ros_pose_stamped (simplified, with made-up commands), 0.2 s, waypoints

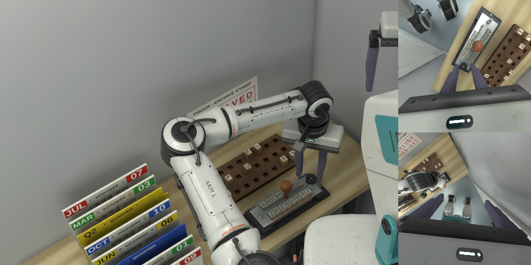R 439 -32 1188, 0 0 -100, 0 -100 0, 128. L 464 139 856, 0 0 -100, 22 97 0, 38. Camera -490 200 2149, 63 13 -76, 10 -99 -9
right_pose: {position: {x: 0.4394, y: -0.0322, z: 1.1881}, orientation: {x: -1.000, y: 0.000, z: 0.000, w: 0.000}}
right_gripper: {position: 0.1280}
left_pose: {position: {x: 0.4637, y: 0.1391, z: 0.8565}, orientation: {x: 0.112, y: 0.994, z: -0.001, w: 0.000}}
left_gripper: {position: 0.0381}

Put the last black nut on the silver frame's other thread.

right_pose: {position: {x: 0.4397, y: -0.0317, z: 1.1880}, orientation: {x: -1.000, y: 0.000, z: 0.000, w: 0.000}}
left_pose: {position: {x: 0.4633, y: 0.1667, z: 0.8632}, orientation: {x: 0.004, y: 1.000, z: -0.001, w: 0.003}}
